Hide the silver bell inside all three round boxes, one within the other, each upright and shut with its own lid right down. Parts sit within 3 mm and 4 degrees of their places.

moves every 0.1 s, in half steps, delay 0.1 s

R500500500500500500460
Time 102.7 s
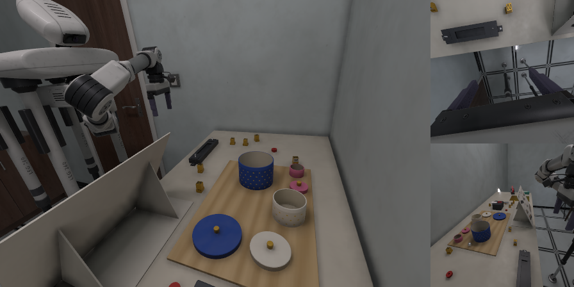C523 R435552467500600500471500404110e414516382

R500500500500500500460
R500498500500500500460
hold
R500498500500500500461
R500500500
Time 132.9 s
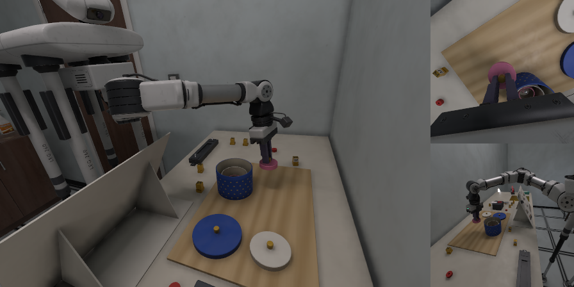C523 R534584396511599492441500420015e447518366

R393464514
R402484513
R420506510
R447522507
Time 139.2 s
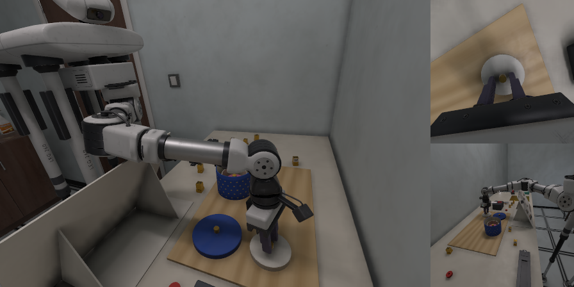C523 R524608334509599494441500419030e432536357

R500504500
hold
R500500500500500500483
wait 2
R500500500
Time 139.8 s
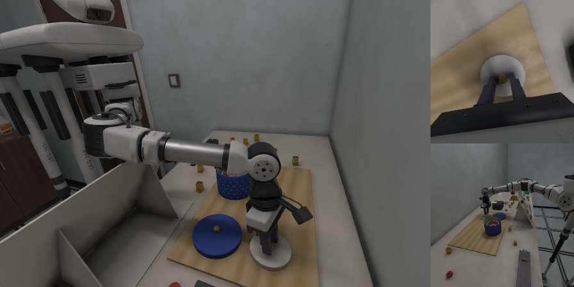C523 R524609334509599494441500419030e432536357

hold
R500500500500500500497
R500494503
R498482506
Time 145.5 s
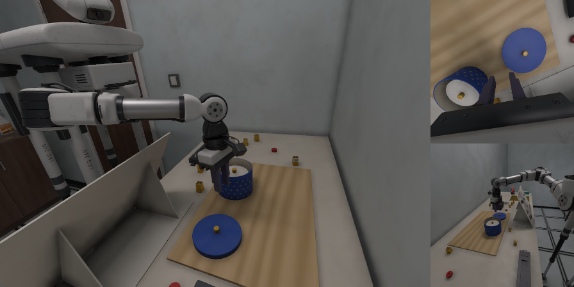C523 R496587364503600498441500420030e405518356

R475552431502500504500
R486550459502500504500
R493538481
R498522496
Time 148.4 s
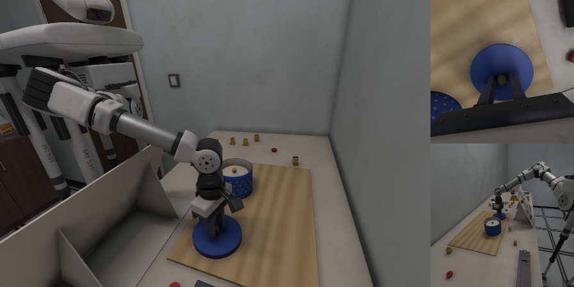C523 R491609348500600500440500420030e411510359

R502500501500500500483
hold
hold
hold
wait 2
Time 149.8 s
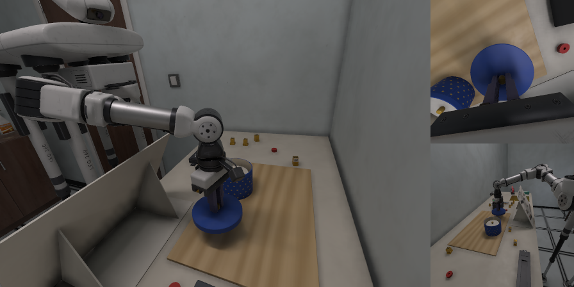C523 R493591354500600500440500420015e405513357

R538446594e537500500
R542460602
R543474603
R543486606
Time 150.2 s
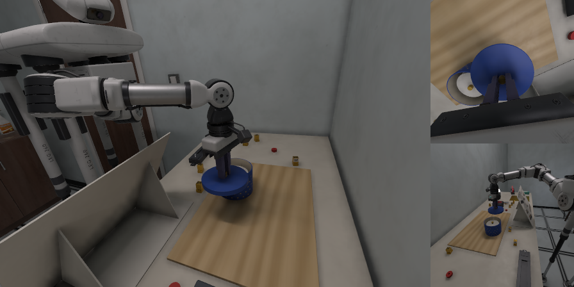C523 R500579373500600500440500420015e412511358

R540498598e563518504
R534508583e558532500
R524516558
R514518533
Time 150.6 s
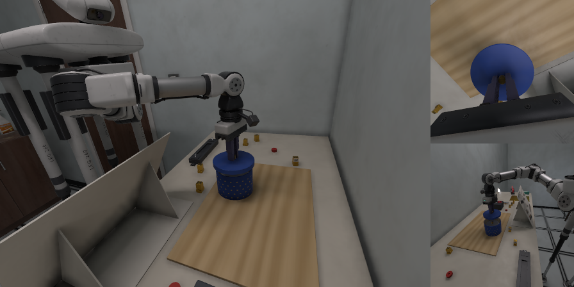C523 R508577392500600500440500420015e425513359

R505516515
R502508507
hold
hold
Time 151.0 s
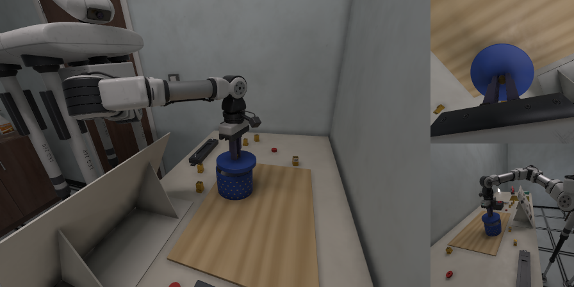C523 R510580397500600500440500420015e428515360

hold
hold
R492506506
R487512512
R488522511
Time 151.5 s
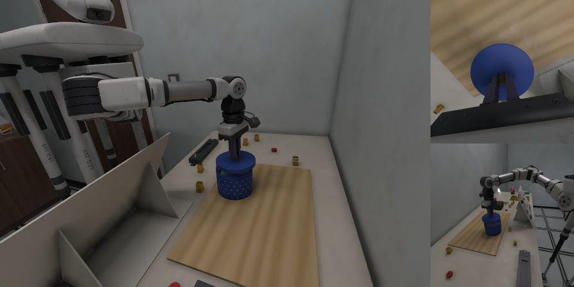C523 R509581398500600500440500420015e428515360

R496528505
R499530502
R500524500
R500518500
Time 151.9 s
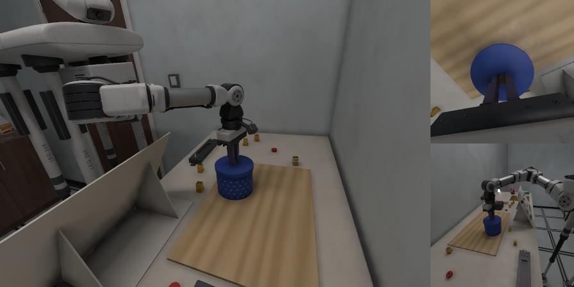C523 R508587399500600500440500420015e428517359

R500516500
hold
hold
R500502500500500500515
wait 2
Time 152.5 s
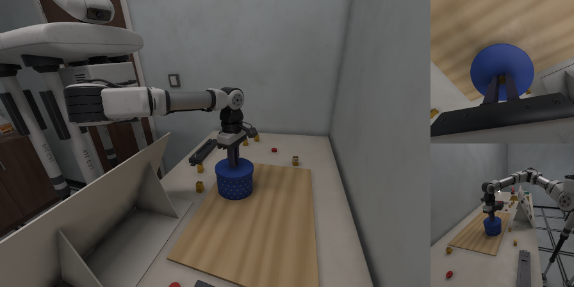C523 R508589399500600500440500420015e428518359

hold
hold
hold
hold
R500490500
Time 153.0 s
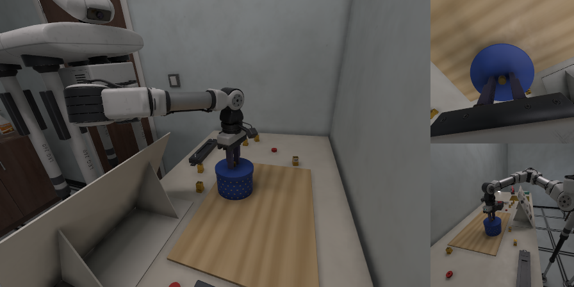C523 R508589399500600500440500420030e428518359

R499476502500500500530
R497450503
R493430505
R488416508
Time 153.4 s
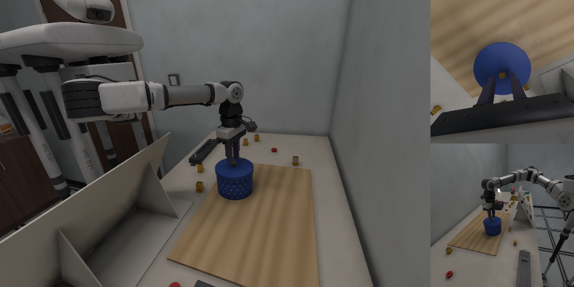C523 R508582399500600500440500420038e427516359

R482416511
R483426514e486480504
R484442513e494504498
R488462508e495508496
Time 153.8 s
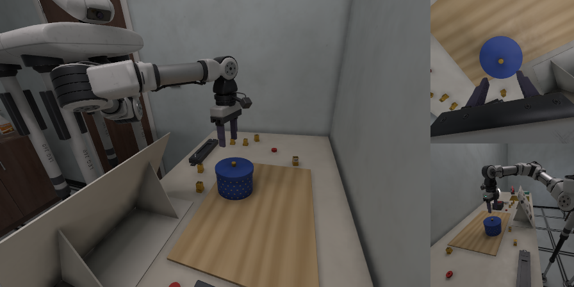C523 R505566402500600500440500420060e424509361

R492476506500500500500
hold
hold
hold
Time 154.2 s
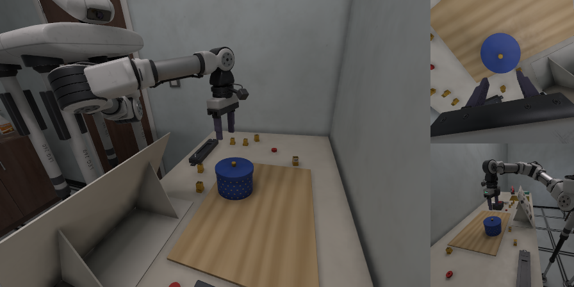C523 R503562403500600500440500420060e424510360

hold
hold
hold
hold
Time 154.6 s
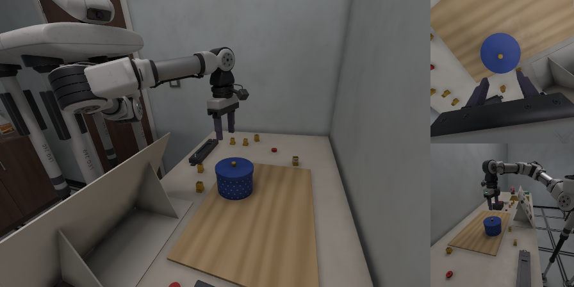C523 R503562403500600500440500420060e424510360

hold
hold
hold
hold
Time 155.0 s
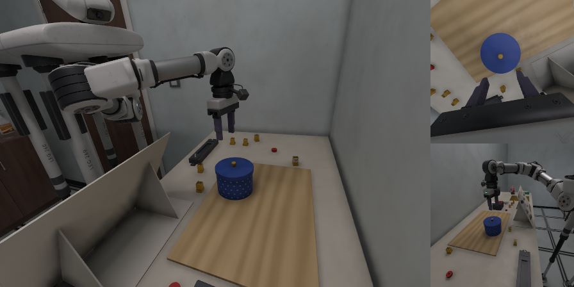C523 R503562403500600500440500420060e424510360

done
